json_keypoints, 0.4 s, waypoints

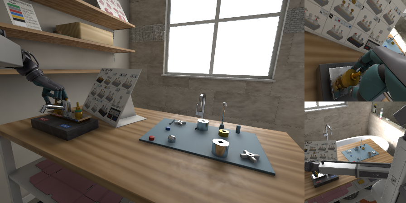R 526 588 94, 1 0 -100, 78 -63 1, 26, tips 9 25 121, 22 68 123, 5 64 121, -8 29 64, -17 31 57. Base. Camera 201 -141 273, 83 52 -22, 54 -84 3
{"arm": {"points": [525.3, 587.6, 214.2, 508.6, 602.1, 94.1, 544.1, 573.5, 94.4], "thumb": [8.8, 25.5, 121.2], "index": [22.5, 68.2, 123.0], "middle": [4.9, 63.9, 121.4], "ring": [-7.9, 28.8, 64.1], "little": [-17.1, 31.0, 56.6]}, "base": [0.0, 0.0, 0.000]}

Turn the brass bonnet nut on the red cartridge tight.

{"arm": {"points": [527.5, 592.5, 214.1, 519.9, 604.9, 94.0, 536.6, 579.9, 94.1], "thumb": [18.8, 60.3, 105.3], "index": [21.5, 46.2, 117.0], "middle": [5.6, 49.5, 115.5], "ring": [-8.6, 29.3, 63.2], "little": [-16.4, 31.1, 57.4]}, "base": [0.2, 0.2, 0.000]}
